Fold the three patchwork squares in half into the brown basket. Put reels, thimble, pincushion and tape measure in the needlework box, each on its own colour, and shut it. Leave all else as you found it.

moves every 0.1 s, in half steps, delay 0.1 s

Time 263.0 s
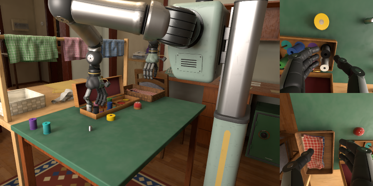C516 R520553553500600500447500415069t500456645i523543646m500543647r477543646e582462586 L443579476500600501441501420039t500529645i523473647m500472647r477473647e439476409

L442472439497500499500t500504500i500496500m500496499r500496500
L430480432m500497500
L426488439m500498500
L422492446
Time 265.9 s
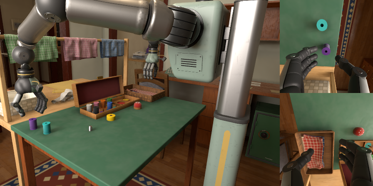C516 R519553553500600500447500415069t500456645i523543646m500543647r477543646e582461586 L385577435500600500441500420047t500533645i523468647m500468647r477468647e440477391

L503536498t500499500i500501500r500501500
L503534498t500499500
L502528499t500495499i500503499m500503499r500503499
L502520499t500498500i500503500m500502500r500503500
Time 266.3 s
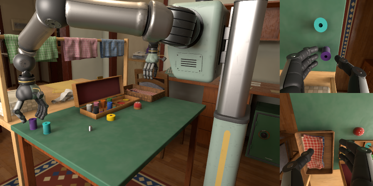C516 R519553553500600500447500415069t500456645i523543646m500543647r477543646e582461586 L386584435500600500441500420044t500532645i523469647m500470647r477469647e439481392

L503514501t500497500i500502500m500502500r500502500
Lt500500501
L502502499
hold
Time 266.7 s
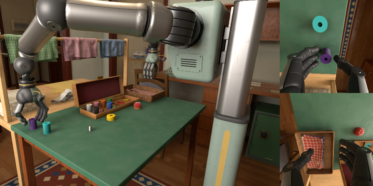C516 R519553553500600500447500415069t500456645i523543646m500543647r477543646e582461586 L385587435500600500441500420040t500530645i523472646m500472647r477472646e439483393

hold
Lt500496500i500503500m500503500r500503500
Lt500495500i500505500m500504500r500504500
Lm500504500r500504500
Lt500496499i500501500m500502500r500501500
Lt500499500i500501500
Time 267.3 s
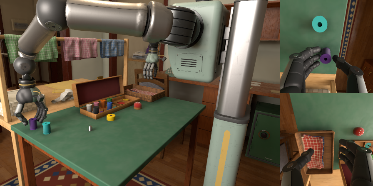C516 R519553553500600500447500415069t500456645i523543646m500543647r477543646e582461586 L385587435500600500441500420032t500526645i523476646m500476646r477475646e439483393

Lr500501500
Lt500497500i500503500m500503500r500503500
Lt500495500i500504500m500505500r500504500
Li500504500r500504500
Lt500499500i500500501m500501500r500501500
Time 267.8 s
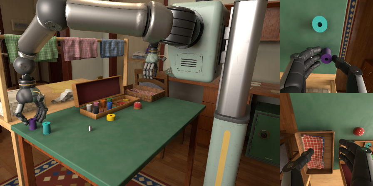C516 R519553553500600500447500415069t500456645i523543646m500543647r477543646e582461586 L385587435500600500441500420027t500523645i523478646m500478647r477477646e439483393

Lt500496499i500501500m500502499
Lt500492497i500502499m500504498r500502499
Lt500490496i500504498m500506498r500504499
Lm500507498
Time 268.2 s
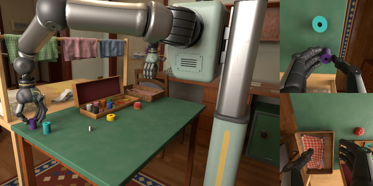C516 R519553553500600500447500415069t500456645i523543646m500543647r477543646e582461586 L385587435500600500441500420025t500521645i523480646m500478647r477479646e439483392

Li500503500m500509498r500503500
Lt500493498i500502500m500510498
Li500502500
Lm500511497
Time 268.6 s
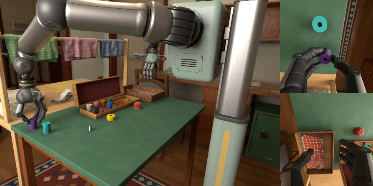C516 R519553553500600500447500415069t500456645i523543646m500543647r477543646e582461586 L385587435500600500441500420024t500518643i523484645m500477647r477483646e439483393

Lm500512497r500501500
L502496499
L502486499
L502474499
L504462500
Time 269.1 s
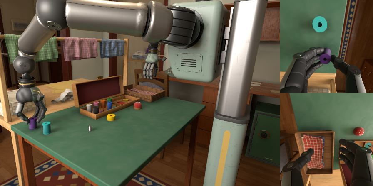C516 R519553553500600500447500415069t500456645i523543646m500543647r477543646e582461586 L385585435500600500441500420023t500518644i523485645m500477647r477484646e439482392

L513456506502500499500t500494499m500511497
L528452521503500498500
L549458536502500496500
L567466549502500496500t500495499m500509498e505472497
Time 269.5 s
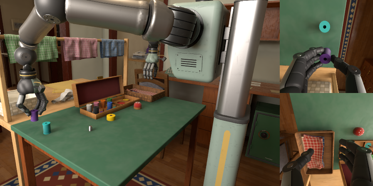C516 R519553553500600500447500415069t500456645i523543646m500543647r477543646e582461586 L388576437500600501441501420024t500519644i523485645m500477647r477484646e440477389

L578476552t500496499i500499500m500508498r500499500
L582484550502500499500t500498499m500507498r500498500
L581492544i500498501
L582496543t500499500i500498501m500506499r500498501
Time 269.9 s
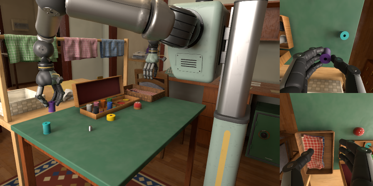C516 R520553553500600500447500415069t500456645i523543646m500543647r477543646e582462586 L403570448502600503441503420024t500519645i523484645m500477647r477483646e441473387

L582498543t500497499m500508498
L583498544t500495499i500501500r500501500
L580498546i500501500r500501500e496494530
L577500550m500506498e496492541
